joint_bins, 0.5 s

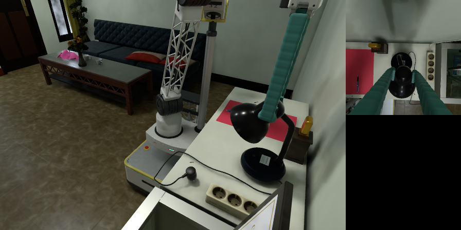R joints -55 16 65 2 99 -30, 478 608 274, -3 1 -100, 100 -9 -3, 64. Torso joints 122. Camera 1080 610 581, -73 -41 -55, -50 86 2

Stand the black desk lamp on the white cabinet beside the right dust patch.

128 130 134 128 121 127 60 128
